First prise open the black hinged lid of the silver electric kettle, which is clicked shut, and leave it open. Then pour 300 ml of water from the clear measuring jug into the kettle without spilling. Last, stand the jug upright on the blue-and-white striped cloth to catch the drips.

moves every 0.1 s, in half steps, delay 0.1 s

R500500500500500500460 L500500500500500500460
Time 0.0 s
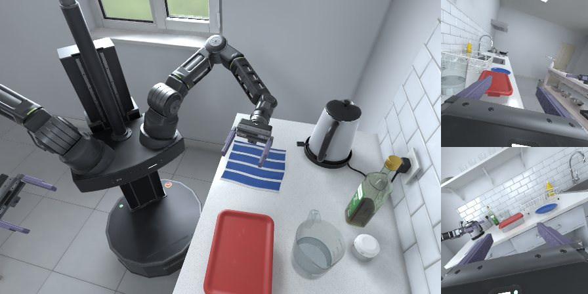C545 R373648346596507472471524407110e289607439 L510648389462507408408499538110e490620519

R501502497501500502460 L503498501500498500460
R505506496502500506460 L507498502501494502460
R510512491502498512500 L514496504503488503500
R517518486501496518460 L523492506503482503500
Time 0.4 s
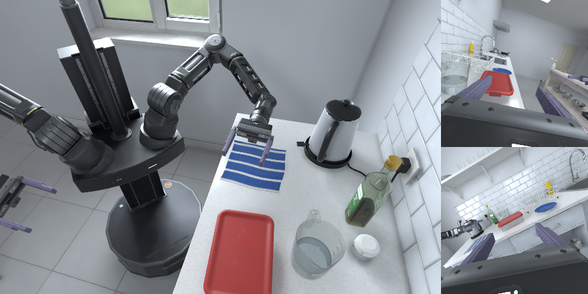C545 R373649345596510472471523407096e290606438 L511648389465507407406497535107e489620519

R523524480504496526460 L531490507504474505460
R528528475504496532466 L541488510506468506460
R530528468500496535500 L544488514506466506462
R530524461499496536500 L544488514506466506500
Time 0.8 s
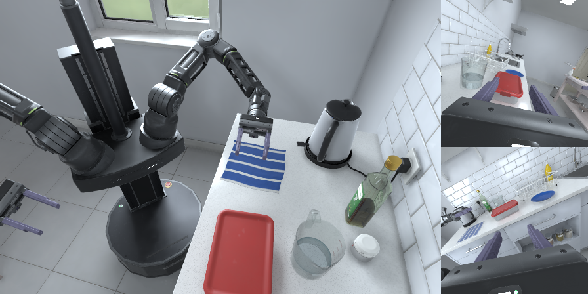C545 R379655341592531476470519407060e294598431 L519646391484510402401493515071e483616523

R533516458497498537500 L545488516505466509500
R535510456494498535500 L545486516505464509500
R542504454490498535500 L545486517506464506500
R552498451487496533500 L545488516506464506500
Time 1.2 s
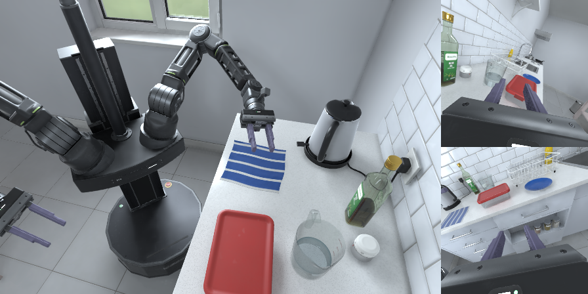C545 R387658331581554477468507405048e304587420 L529643395510514402402487488046e474613527

R562490451484496530500 L545488517507466508500
R573482452484494528500 L543486518507466508500
R583478456482494524500 L543486518504464507500
R589476462481494519500 L543488518504464507500
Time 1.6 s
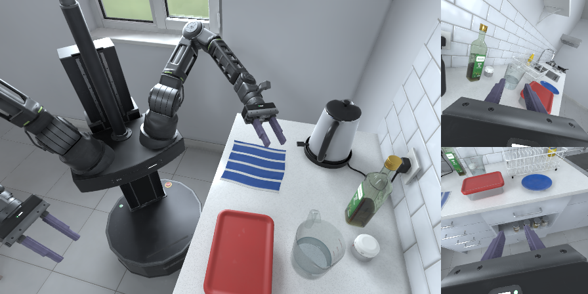C545 R402656321568569474473489404048e317579410 L538641399535521408409482462046e468609528

R594476471481492514500 L544488520506464506500
R596476479483492512500 L542488521506464506500
R600476486481492508500 L542486521506466506500
R601478494483490505500 L540486521506466506500e499468477
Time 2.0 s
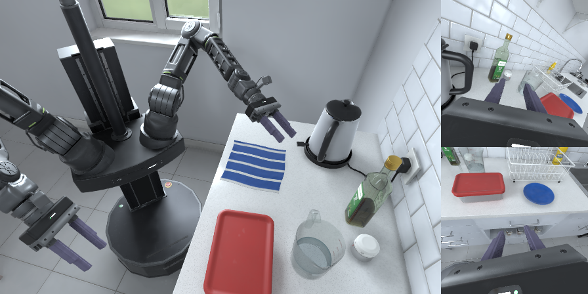C545 R423651315561572468481474405048e330576400 L548638403557527422424480438046e467608528

R601482500486490502500 L541486523506464506500e501462470
R600484507487490500500 L541486523506464506500e504462465
R601486517487490498500 L540486521507464508500e507460460
R601488523488490495500 L538488522507464508500e507460454
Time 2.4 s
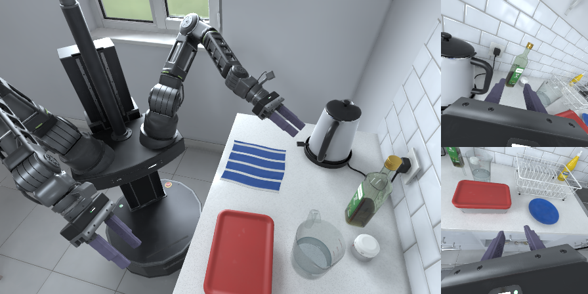C545 R446647315563570466489464407048e342575394 L558636408573534441445480419046e467600522

R601492528490490495500 L537486524506464506500e506458450
R600494534492490494500 L537486524506464506500
R600494540491488492500 L537486524506464506500
R598498545493488492500 L537486524506464506500
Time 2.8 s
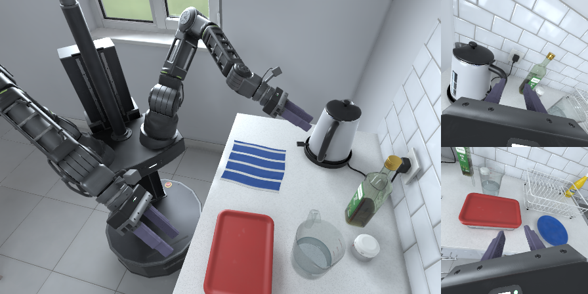C545 R469646322568565466495458409048e355576391 L567633413584541464470481407046e468591511

R595502550495490491500 L535486525506466506500
R592502553496490489500 L535486525506466506500
R589502558498490488500 L533486525507464508500
R586506561498490488500 L531486526507464508500
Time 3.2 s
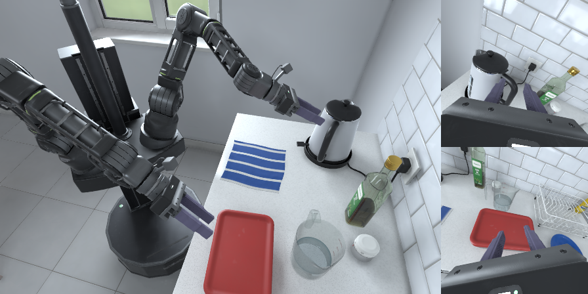C545 R491647333574559470499455411048e367578390 L575631418588547489496485401046e468582496

R585506566500490487500 L531484526506464506500
R582508569502490487500 L531484526506464506500
R577510573502490487500 L530484524506464506500
R575510575504492486500 L530484524506464506500
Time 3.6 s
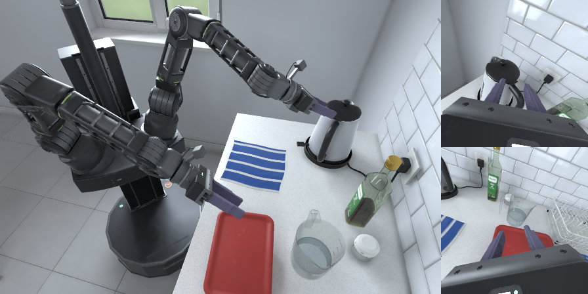C545 R510649347581553476502456410048e379581390 L583628424584552516524490403046e466576474

R572512578506492486500 L529484527506466506500
R571512581505492484500 L529484525506466506500
R567512582507492483500 L525486520506468506500
R564514585510492484500 L519488515506474505500
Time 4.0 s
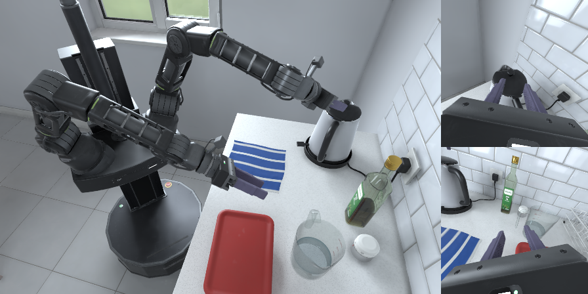C545 R527652365588544483503459409048e389586391 L590625429574555539549496413046e468579451

R555512577510492486500 L514490512503480503500
R546510569509494487500 L507492510503488501500
R532506551505496490500 L502494506503494501500
R519502536504498492500
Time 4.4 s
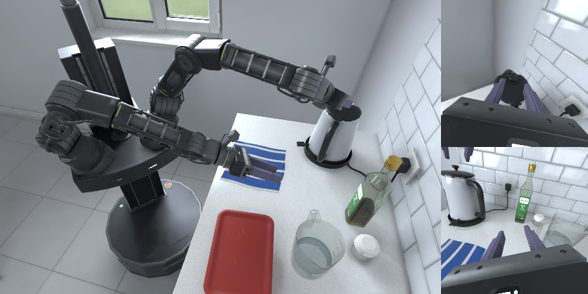C545 R539655380592537490504465406048e398593391 L593624431566556550560500420046e474586440

R507500517503498495500
R500500506 L496498501
hold
hold
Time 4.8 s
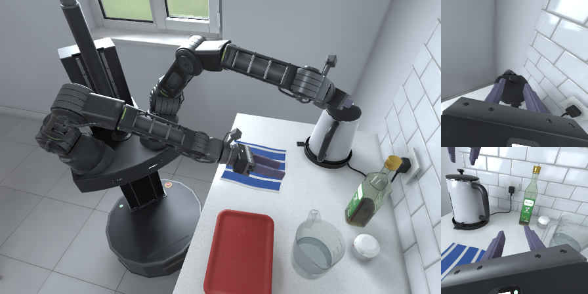C545 R541656384594534492504467406048e401595390 L593624431566556550560501420046e475587439

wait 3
R494496502 L494494502
hold
L494496502
hold
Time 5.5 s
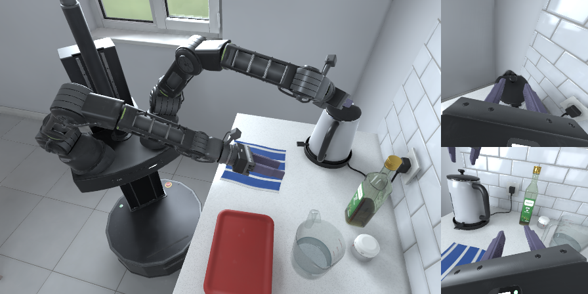C545 R541655384594534492504467406048e400595390 L593623431566556550560501420046e475587439

hold
R500498506 L501502504
R504500513503500497500 L507508510
R512502526505498496500e514510506 L516516518
R519504536506498494500 L524522524
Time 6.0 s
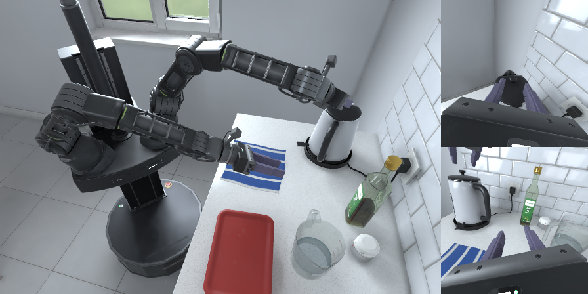C545 R541656385594534492504468405048e401596391 L594624432566556550560501420046e475587439

R525506547510498491500 L529526527
R527506552511498488500 L529526527
R528506556511498488500 L523520520
R528504558513498488500 L517514516
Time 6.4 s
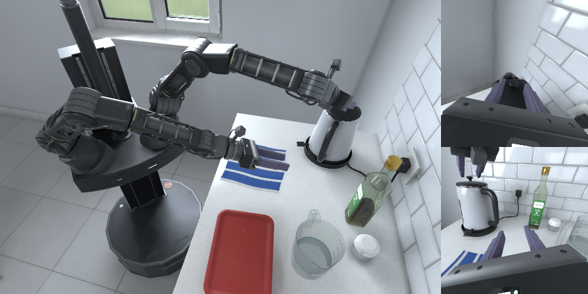C545 R547657395596529496504474404048e406600392 L601630438566556551561501420046e479590439

R527504561515498489500 L510508512
R526502559517498488500 L504504507499500498460
R526500559517500486500e531536518 L499500503499500498460
R524500557517502486500 L496498501500500500460
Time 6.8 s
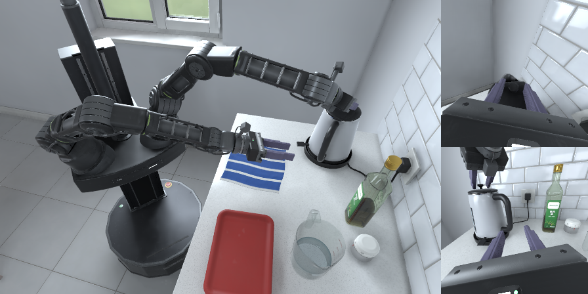C545 R554659408598521500503485401048e412607393 L604633440566556550561500420046e481591439

R520500552517500488500 L496498501500502500500
R516498539516500491500 L498496501500506500462
R510496526510500493500 L497494499500512500500
R504498520505500496500 L499494496500516500500e484482515
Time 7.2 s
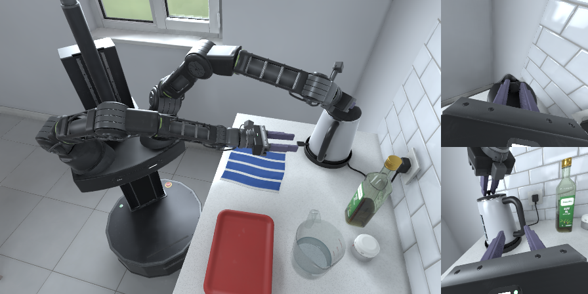C545 R560659418599513501501497400048e418614397 L604633441567556549559500419023e481590440

L498494499500520500500
R497496503501500497500 L497494499500522500500
L499492503500524500500
R497498503500500500500 L500492500500524500500
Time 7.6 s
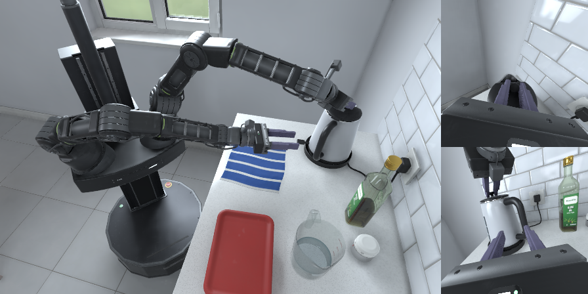C545 R561659420599510501501500400048e419616398 L605633439573556539546501411023e477585446

R496498501 L499492498500522500500
L499494496499522498500
L497494497499520498500
L496494499500518500500
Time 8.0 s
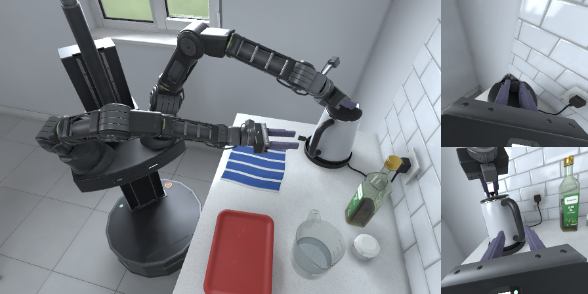C545 R561659421599511501501500400048e419616398 L606633439579556525530500405023e474581454

L496494499500514500500
L496494499500508500500
hold
L496494501
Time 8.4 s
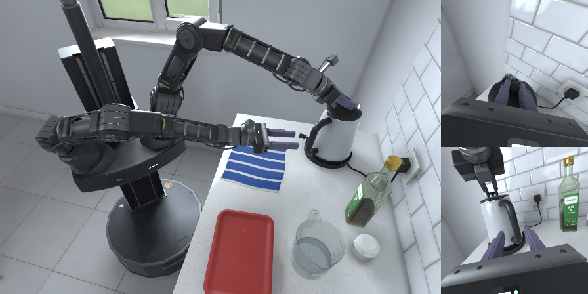C545 R561659421599511501501500400048e419616398 L606633438581556517520500402023e473580460

hold
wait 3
L494490502
hold
hold
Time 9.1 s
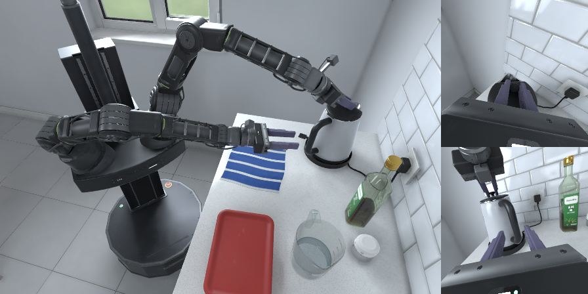C545 R561659421599511501501500400048e419616398 L606633438581557517520500402023e473580460

hold
R504498501
R515500500 L496496499
R528500502499500498500
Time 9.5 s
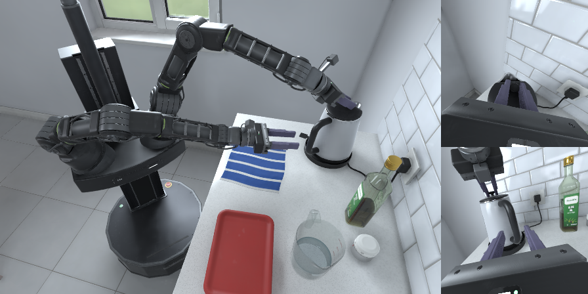C545 R561659421599511501501500400048e419616398 L606633439581556517520501402023e473580460

R540502502
R547502502499500498500 L496498501
R544502501
R536502501501500498500
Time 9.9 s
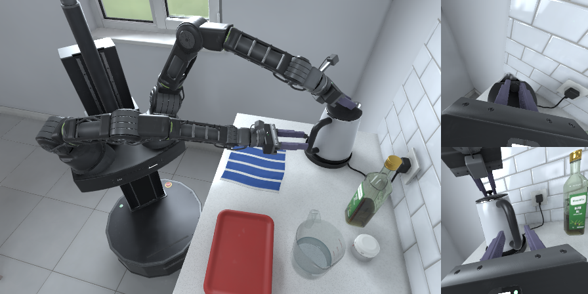C545 R570660421600510501501500400048e424625403 L606633439581556517520501402023e473580460

R527502500 L494498500499500498500
R517500501
R508496500
hold
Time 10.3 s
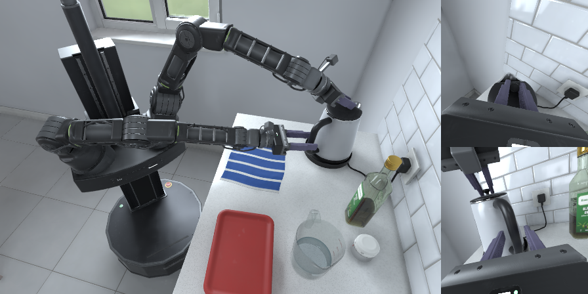C545 R577661421600509501501500400048e427635409 L606633439581556517520500402023e473580460

R496498501
hold
R496496501500500500460
R496498501500500500460
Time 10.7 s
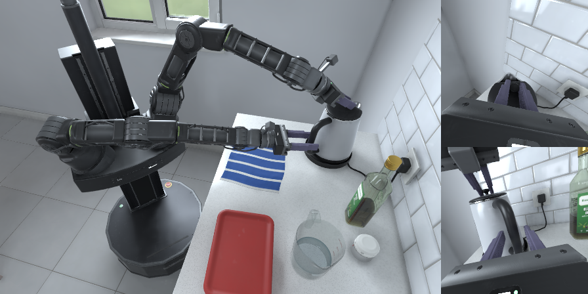C545 R578661421600509501501500400048e428636410 L606633439581556517520500402023e473580460

R496498501499500498460
R496498499500500500460
R496496499500500500463
R496496501
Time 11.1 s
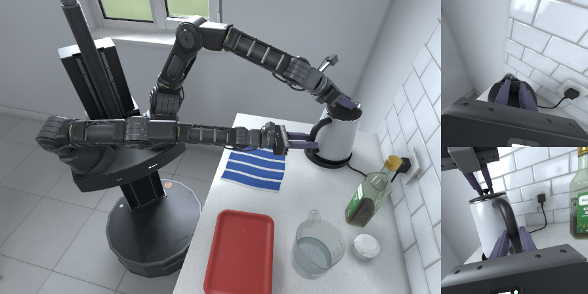C545 R578661421600509501501500400024e428637410 L606633439581556517520500402023e473580460

L496498501
hold
R496498501
R496506499501500502500 L496494501499500498500
R494516500499500504500 L499490503501500497500
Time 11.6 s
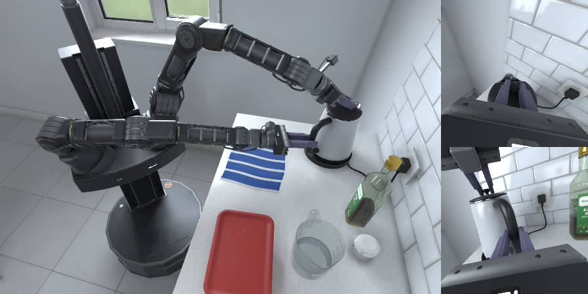C545 R578661421600509501501499400023e428637410 L606633439581556517520500402023e473580460

R493520498498500507500 L501484504503502495500
R491524499497500509500 L504482505
R491528497497500509500 L504478507502500493500
R488532495497500509500 L507482508502500493500
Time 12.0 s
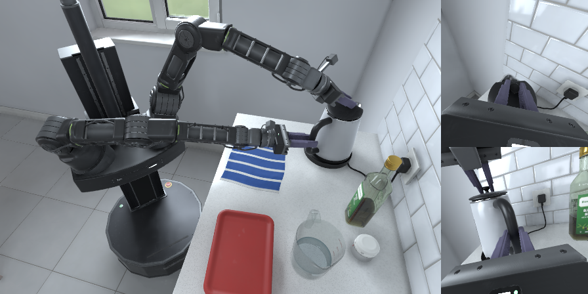C545 R578661421599510501501498400023e428636411 L606632438582554517519502402023e473580460

R488536493495500512500 L507480510502498493500
R486540494495498512500 L510478514502498493500
R485544492495498512500 L511478515502498493500
R483548493495500512500 L513476515501498491500
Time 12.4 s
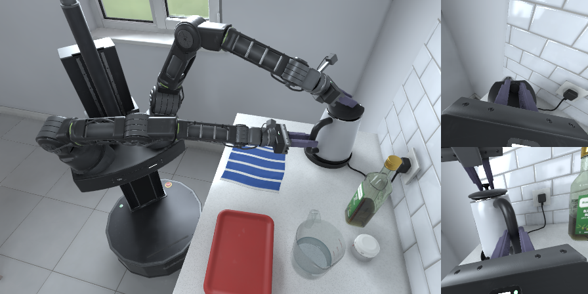C545 R578661421599512501501497400023e428636412 L606630438583552518519503402023e472579459

R483548493495500512500
hold
L516482518
hold
R483548493497500511507 L516482518500498494507
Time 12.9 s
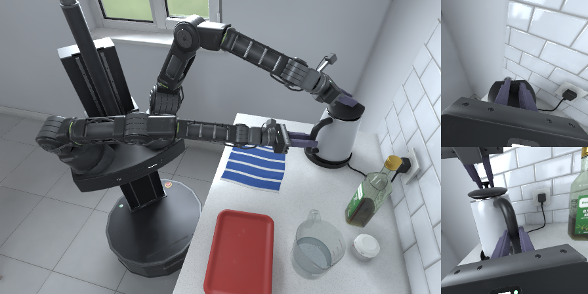C545 R578661421599513501501496400023e428636412 L605629438584551518519503402023e472579459

R483546493 L511482515503498491500
R486542494497500509500 L506480513508498485500
R491520497499498503500 L493480504514498483507e486498483
R493508498500498500500 L480478498519496480500e480496477
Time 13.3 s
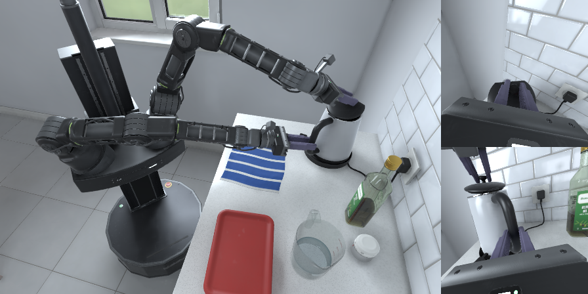C545 R577663420599514500501496400023e428635412 L605628438587546520519506402023e471579459

R496500499501500497500 L469474487524494482500
R499492503503500495525 L459470481526490488500
R502484506505500494500 L448472474524484495500
R501482502505500494500 L446472473523480499500
